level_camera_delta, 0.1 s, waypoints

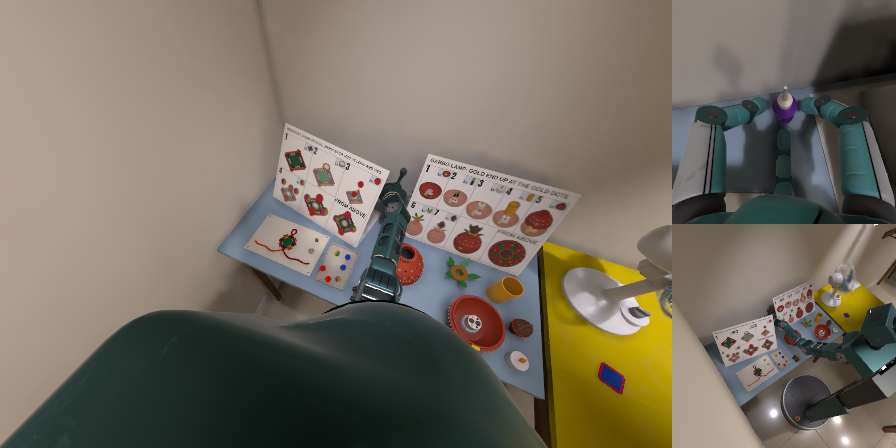R 249 698 596, 42 68 60, 53 36 -77, 46, tips 0 -31 153, 27 15 153, -27 16 152. Base. Camera 1487, 0 84 55, 100 0 0

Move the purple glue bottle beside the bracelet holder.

R500500501500500500499t500500500i500500500m500500500 B500500500
